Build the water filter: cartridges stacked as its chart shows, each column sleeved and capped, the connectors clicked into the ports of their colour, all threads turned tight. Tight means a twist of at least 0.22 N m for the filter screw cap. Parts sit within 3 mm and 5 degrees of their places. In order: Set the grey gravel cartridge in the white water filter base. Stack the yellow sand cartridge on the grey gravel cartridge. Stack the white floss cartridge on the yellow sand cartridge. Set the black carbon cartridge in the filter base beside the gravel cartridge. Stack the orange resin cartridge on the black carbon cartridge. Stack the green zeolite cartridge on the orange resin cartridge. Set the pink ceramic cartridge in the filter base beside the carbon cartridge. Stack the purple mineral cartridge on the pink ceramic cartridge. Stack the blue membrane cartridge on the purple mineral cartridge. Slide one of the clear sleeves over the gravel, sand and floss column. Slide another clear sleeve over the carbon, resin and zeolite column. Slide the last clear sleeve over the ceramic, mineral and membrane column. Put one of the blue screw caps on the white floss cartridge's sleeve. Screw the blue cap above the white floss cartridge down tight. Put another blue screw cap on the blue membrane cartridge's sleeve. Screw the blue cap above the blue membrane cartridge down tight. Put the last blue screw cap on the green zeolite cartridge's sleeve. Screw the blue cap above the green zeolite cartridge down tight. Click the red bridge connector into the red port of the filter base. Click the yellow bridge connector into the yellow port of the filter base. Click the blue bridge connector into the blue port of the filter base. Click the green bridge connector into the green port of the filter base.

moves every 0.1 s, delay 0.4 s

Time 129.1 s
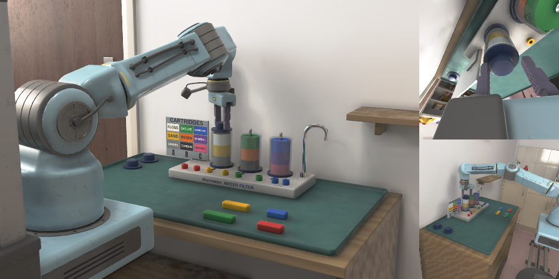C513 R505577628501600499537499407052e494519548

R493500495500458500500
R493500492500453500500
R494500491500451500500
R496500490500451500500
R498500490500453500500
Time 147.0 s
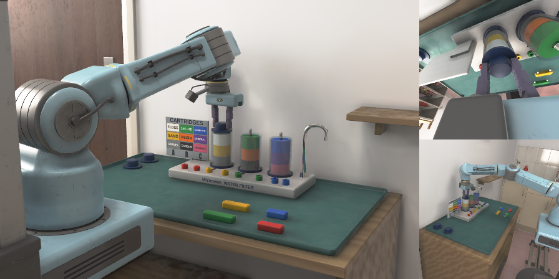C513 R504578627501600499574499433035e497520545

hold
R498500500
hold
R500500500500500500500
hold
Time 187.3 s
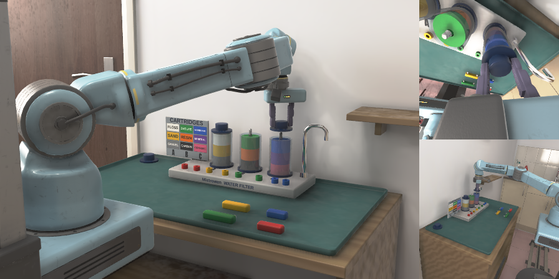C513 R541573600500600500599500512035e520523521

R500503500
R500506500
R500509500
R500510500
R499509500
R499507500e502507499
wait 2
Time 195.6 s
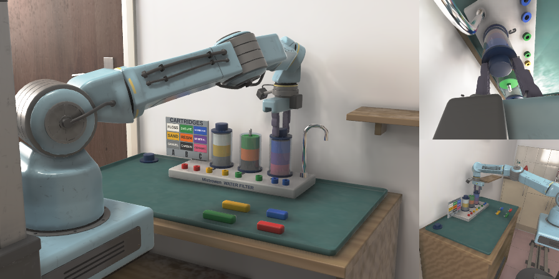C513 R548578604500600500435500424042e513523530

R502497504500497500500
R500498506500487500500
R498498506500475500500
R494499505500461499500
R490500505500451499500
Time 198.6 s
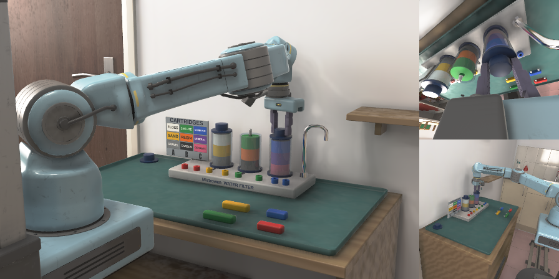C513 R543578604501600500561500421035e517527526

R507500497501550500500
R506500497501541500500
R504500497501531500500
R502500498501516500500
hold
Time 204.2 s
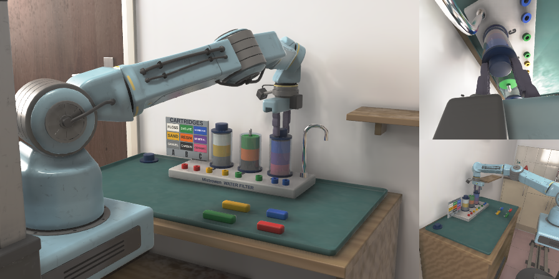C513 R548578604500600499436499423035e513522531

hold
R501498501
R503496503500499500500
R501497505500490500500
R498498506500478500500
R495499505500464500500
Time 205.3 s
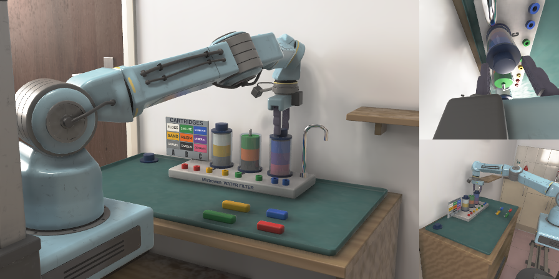C513 R548576606500600501462501407052e511523533

R491500493500447499500
R491501491499446500500
R493501490499447500500
R495500490500447499500
R499502491500456499500e509512488
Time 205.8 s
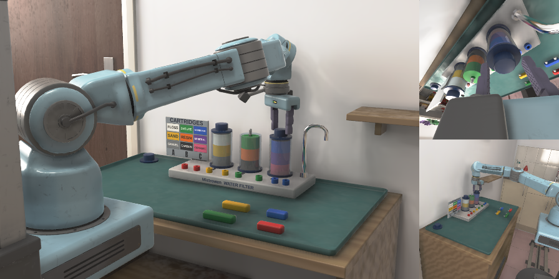C513 R542576606501600501556500417052e515525528

R502503493500468500500e506512491
R504504496500482500500e504510497
R506503499500494500478
R505502501500500500500
R501501501500503500500
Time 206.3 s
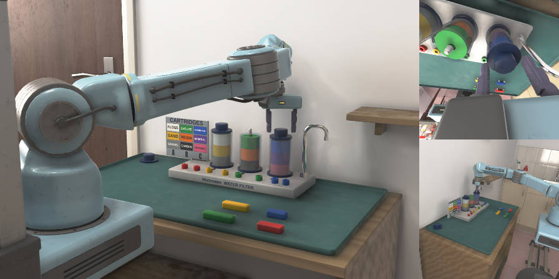C513 R539577601501600501600499497052e521530521

R501500502500512500500
R501500503500522500500
R501500505500535500500
R502500507500547501494
R504500507500553501500
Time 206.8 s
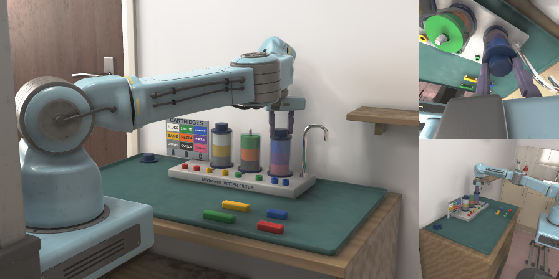C513 R541578600500600501599499513036e522532521

R505500506501553501500e493494510
R506500505501553501500
R507500504501552501500
R508500503501553501500
R509500501502553501500
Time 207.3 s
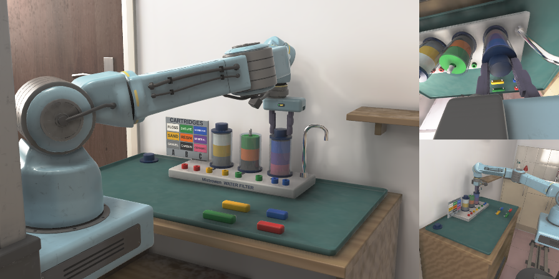C513 R542578603501600500584499446035e518527524

R508500499502553501500
R508500497502553501500
R506500497501544500500
R505500497501532500500
R503500498501519500500
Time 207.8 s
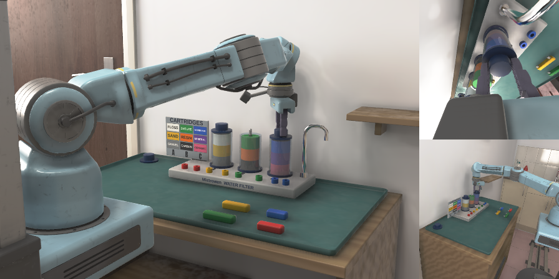C513 R545578605501600500501500400035e514524529

hold
hold
R500500499501500500517
hold
hold
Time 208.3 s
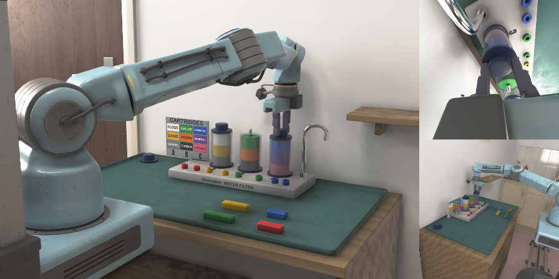C513 R548578604500600500436500423035e513522530

hold
R500499500
R502498501
R503497503500498500500
R501497506500489500500
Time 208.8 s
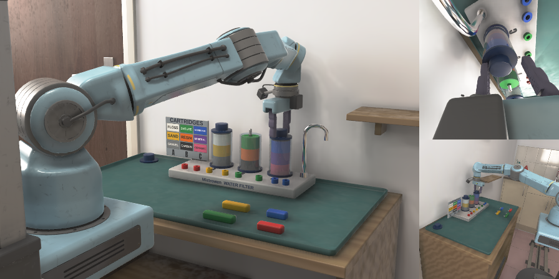C513 R548578604500600501435501424052e514521529

R497498507499477499500
R494499506499464499500
R491499504500453499500
R489500502500447499500
R488500500499446499500
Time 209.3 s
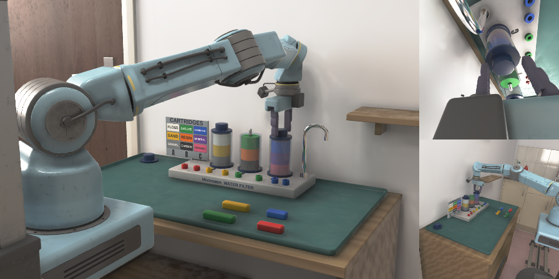C513 R549577605500600501440501420052e512523532

R488501498499447499500
R489500496499447500500e510508488
R491500493500447500500e512509486
R492501492500448499500e512507485
R494500489500447499500e512507485
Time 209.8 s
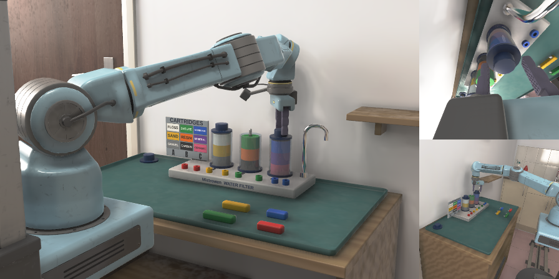C513 R544576607501600501521501402052e513524531

R496500489499448499500e511510486
R499502491499456499500
R501503493500467500500
R503504496500482500500
R506503499500494500478
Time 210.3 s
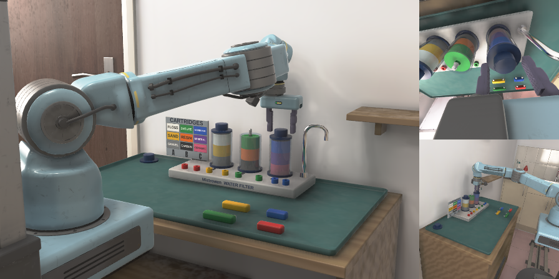C513 R539576603501600501593500464052e519527523

R505502501
R502501501500503500500
R501500502500512500500
R501500504500522500500
R501500506500535501500
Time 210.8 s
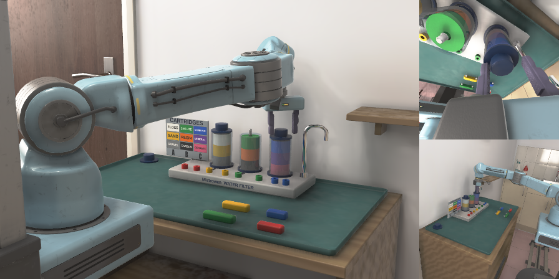C513 R541578600501600501599499514050e522532520

R502500507501547501494
R504500507501553501500e493492511
R505500507501554501500e492494511
R507500506501554501500e492495510
R508500504501554501500
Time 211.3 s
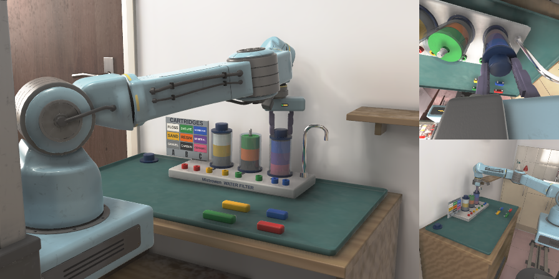C513 R541578601500600500599500483035e520529522

R508500503501553501500
R509500501501554501500
R509500499502554501500
R508500497502552500500
R507500497501544500500
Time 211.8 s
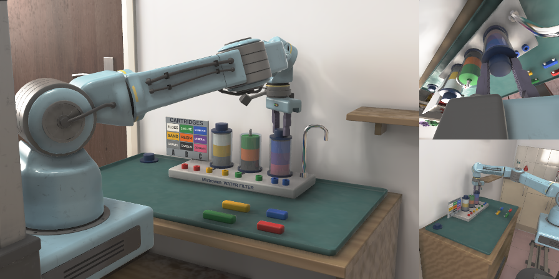C513 R544578604501600500540500408035e516525528

R505500497501532500500
R503500498501518500500
R501500499501506500500
hold
hold
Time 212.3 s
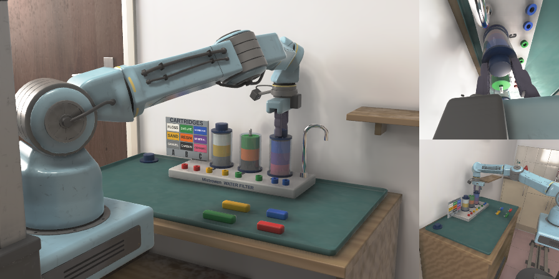C513 R548578604500600500449500414035e513522530

R501500499500499499517
hold
hold
hold
R499500500
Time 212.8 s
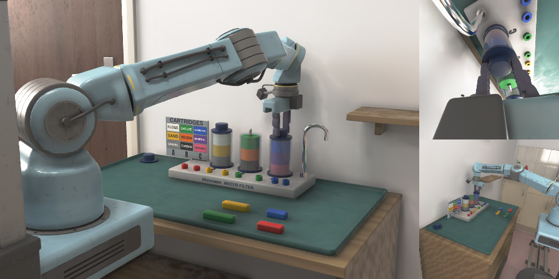C513 R548578604500600500435500424035e513522530

hold
R500499501
R502497503
R502497505500495500500e497511506
R500498506500484500500
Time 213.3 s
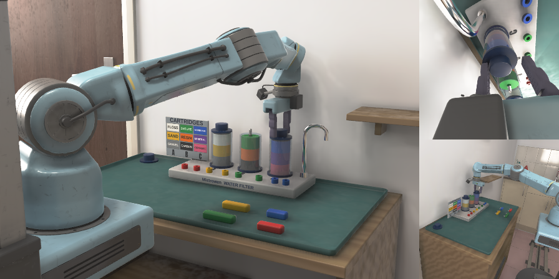C513 R549578603501600500435501424052e513521530

R497499505500471500500
R492499505500458500500
R490499503500450499500
R489500501499447499500
R488500499499447499500
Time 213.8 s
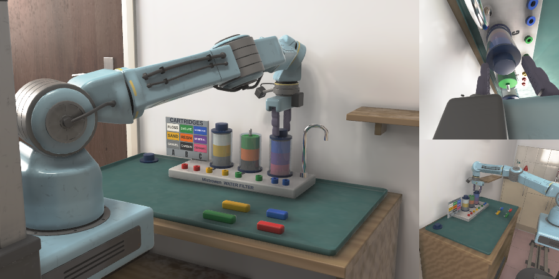C513 R549577606501600501449501414052e512525532

R488501498499446499500
R490500494500446499500
R491500492500446500500e512508484
R493500491499448500500e511513486
R494501490499447499500
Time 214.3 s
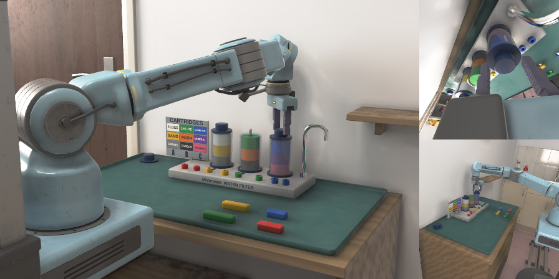C513 R543577606501600501539500408052e514526530

R497501490500451499500
R500503491500462500500
R503503495500475500500
R505503498500489500500
R505503500500497500478
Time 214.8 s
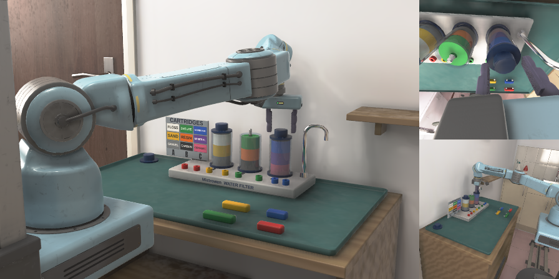C513 R539577602501600501598499483052e520530523

R503502501500501500500
R501500502500507500500
R501500502500516500500
R501500504500528500500
R501500506500542500500e494492507
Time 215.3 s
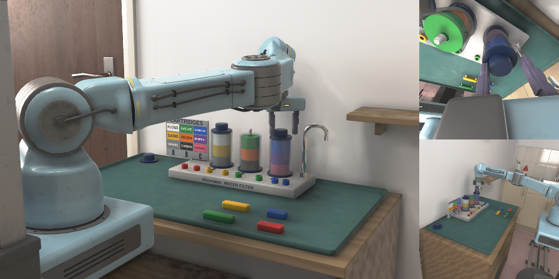C513 R541578600500600501599499514046e522534520

R503500507500551501494e492492510
R505499507501555501500e492490509
R506499506501554501500e492490509
R507499505501552501500e493494509
R508499503501553501500
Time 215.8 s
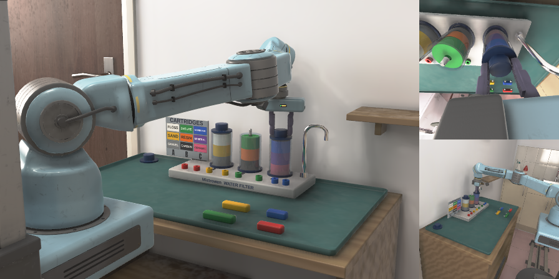C513 R541578602501600500594499465035e520531523

R509499502501554501500
R509499500501554501500
R509499498501554500500
R508499497501548500500
R506499496501538500500
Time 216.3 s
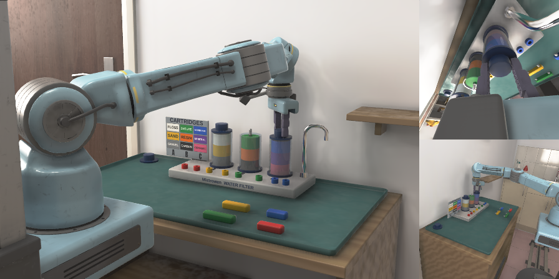C513 R545578605501600500521500402035e516527528

R504499497501525500500
R502499498501512500500
hold
hold
R501499499501499499517
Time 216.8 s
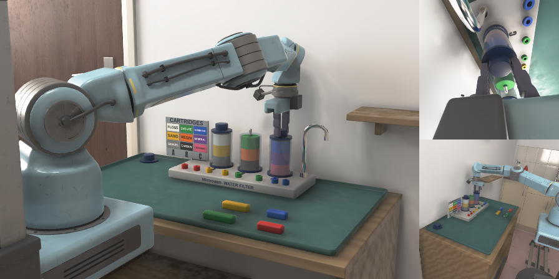C513 R548578604500600500440500420035e514523530

hold
hold
hold
R500499500
R501498501
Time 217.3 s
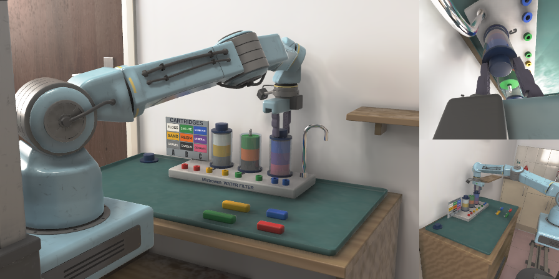C513 R548578604501600501435501424044e514523529

R502497503500498500500
R501497505499489500500
R498498507499477500500
R494499506500464500500
R491500504500453499500
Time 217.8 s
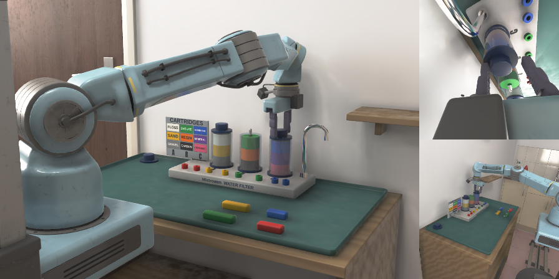C513 R549578604501600501435501424052e514523529

R489500502500447499500
R488501501499447499500
R488500498499446499500
R488500495499446499500e511508487
R491500493500447499500e513510486
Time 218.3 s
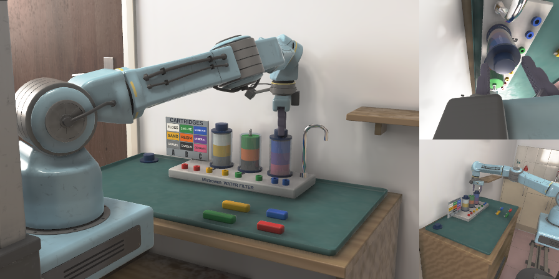C513 R546577606501600501490501400052e512525532

R492501492500447500500
R493500490499447500500
R496501489499449499500
R499502491500457499500
R502503493500468500500
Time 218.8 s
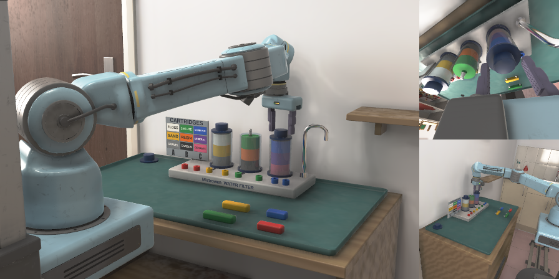C513 R541577604501600501579500439052e517528526

R504503497500482500500e502509497
R506503499500494500476e500507500
R504502500500500500500e500504501
R502500501500503500500
R501500502500512500500
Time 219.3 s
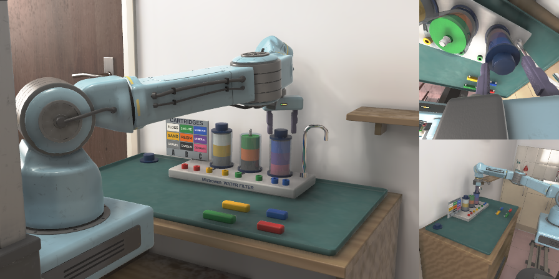C513 R540577600501600501599499512052e522532520

R501500504500524500500
R501500507500539501500
R502500508501550501492
R504500508501556501500e492490509
R506500507501558501500e492493511
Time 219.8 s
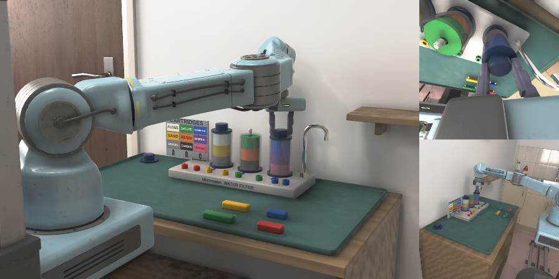C513 R541578600501600501600499502035e521533521

R508500506501559501500
R509500504501557501500
R510500503501558501500
R510500501502558501500
R509500498502554500500
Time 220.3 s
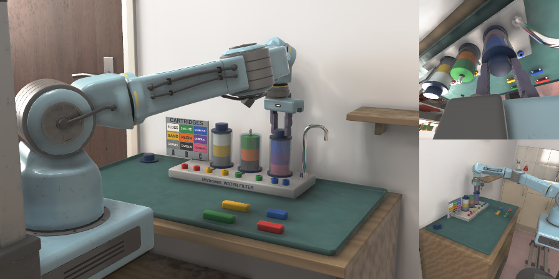C513 R543578604501600500560499420035e518528526

R508500497502548500500
R506500496502537500500
R505500496501526500500
R503500497500516500500
hold
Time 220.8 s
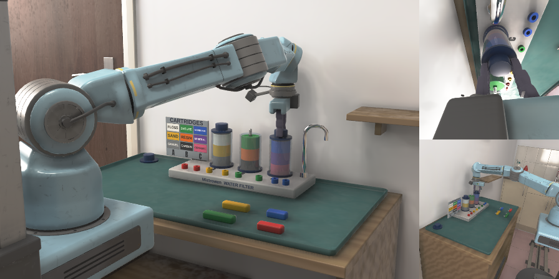C513 R547578604501600500463500407035e514524530

hold
R501500499500502500517
hold
hold
hold
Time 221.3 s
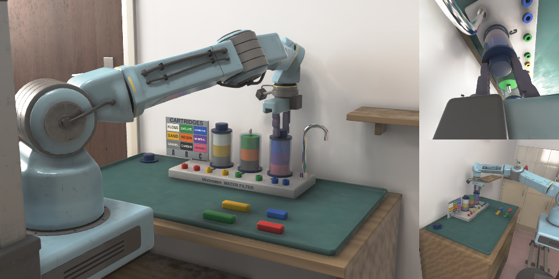C513 R548578604501600501436501423035e514522529

hold
hold
R502494501
R503488502
R500479500
R497475495
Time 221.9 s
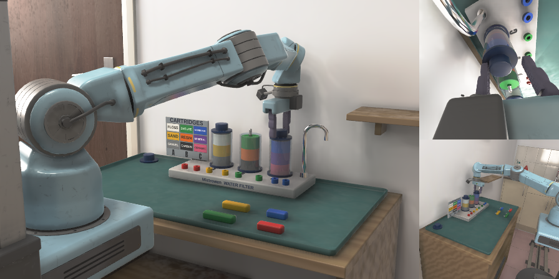C513 R548578604501600501435501424052e514522529

R495481491
R494491489
R496499493
hold
hold
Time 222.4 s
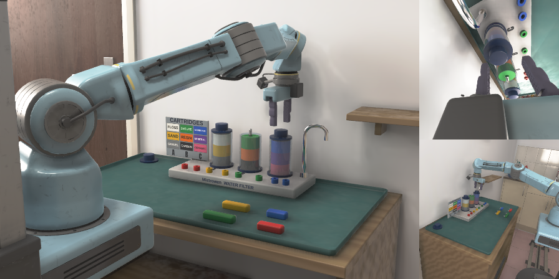C513 R548569603501600501435501424052e513518529

R500500500
hold
B500506500
B500517500
B500529500
B500540500
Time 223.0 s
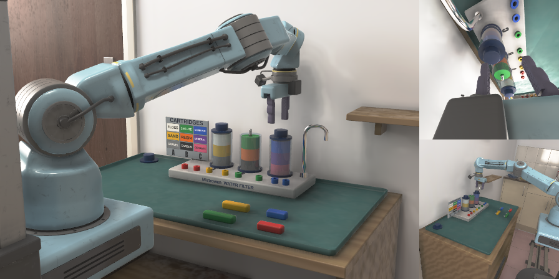C513 R547568600501600501435501424052e515514525

B500548500
B500555500
B500561501
B500564501
B500562500
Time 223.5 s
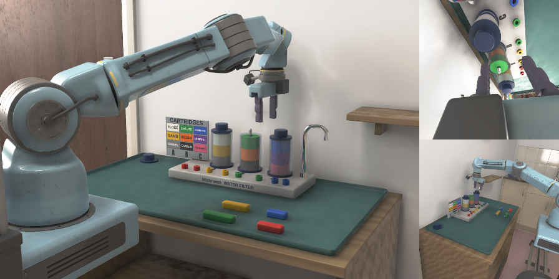C513 R537568606501600501435501424052e505514530

B500559500
B500555500
B500550500
B500541500
B500529500
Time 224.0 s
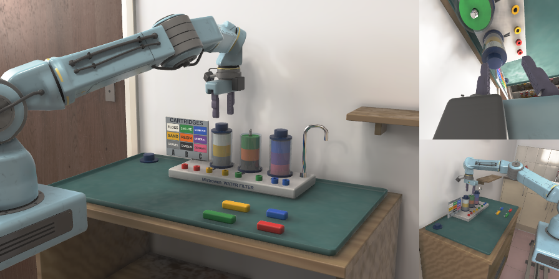C513 R509568623501600500435501424052e477514547

B500518500
hold
hold
hold
hold
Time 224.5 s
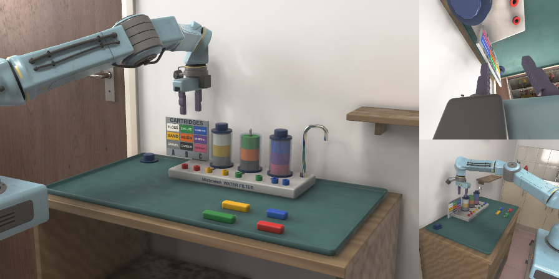C513 R488568635501600500435501424052e456514559

hold
hold
R499499501500499500497
R495496504500493500500
R489491508500485500500
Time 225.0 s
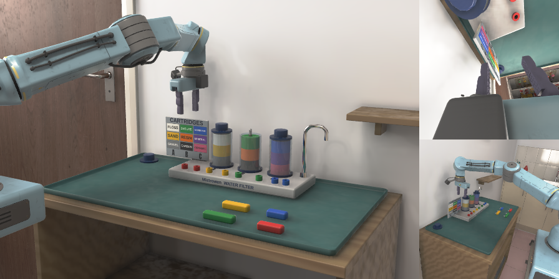C513 R487568636501600500435501424052e455514560

R481489515500474500500
R474489521500464500500
R470493525499458500500
R469497525499457499500
R469500526500457499500
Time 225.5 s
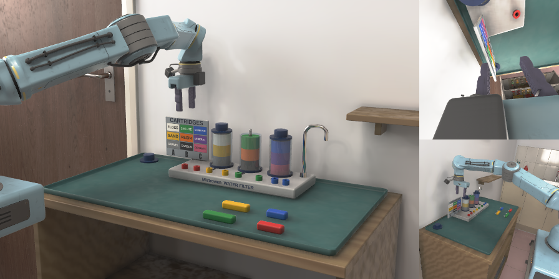C513 R483566638501600501448501415049e454514561

R470500525500458500500
R468502525500457500500
R468504525500456500500
R469513525500456499500
R472525524500460499500
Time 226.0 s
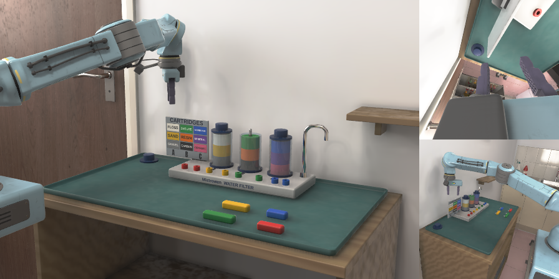C513 R467563652500600501523501403049e446517572

R478538519500468500500
R483548514500476500500
R489553510500484500500
R491553508500488500500
R494547505500492499500
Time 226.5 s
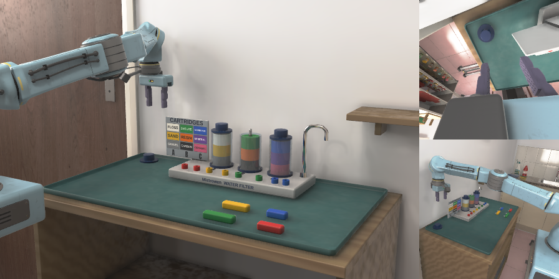C513 R451571665500600500585500447049e434524584

R497537502500495499500
R499524501
R500514501
R501506500
R500503500
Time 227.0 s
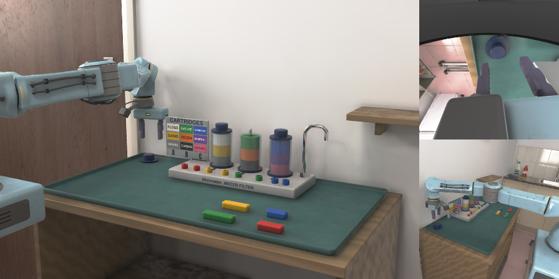C513 R446597669500600500595500470049e430540589

R500501500
hold
hold
R497504496
R494509493e517506487
